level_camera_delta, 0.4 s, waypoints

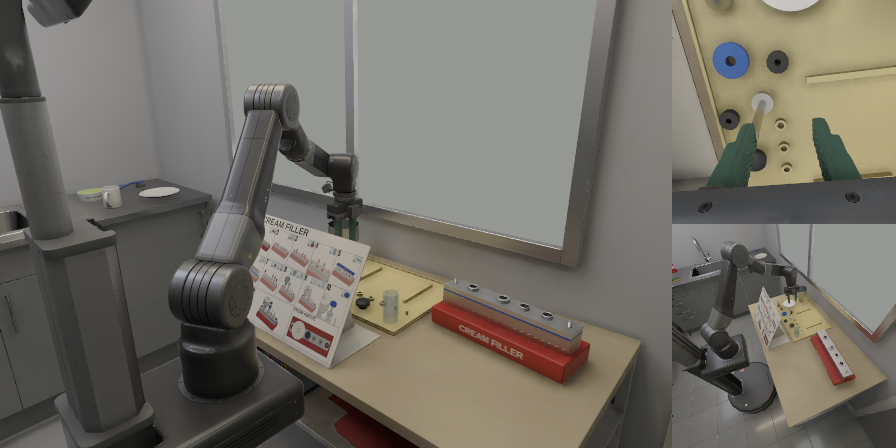R 19 493 1330, 1 100 0, 72 0 70, 46. Base. Camera 665, -1 32 95, 100 2 0

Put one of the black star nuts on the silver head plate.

R471585523500499500497 B500500500
